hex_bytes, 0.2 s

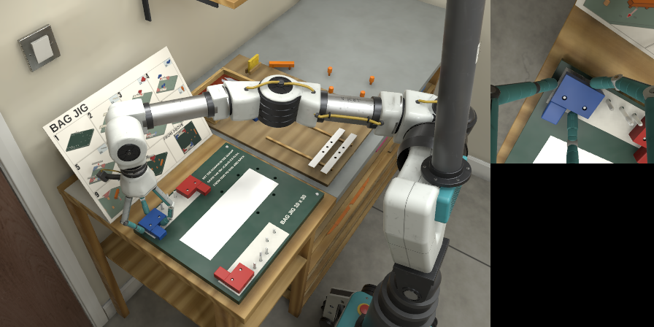R -251 968 697, 1 100 1, 59 -2 81, 51, tips 0 -29 199, 28 18 199, -28 17 199. Base. Camera 1004, -1 73 68, 100 1 0

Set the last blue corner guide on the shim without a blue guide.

7F980C716800800800AFA8007DE7FF800800800800800800800800800
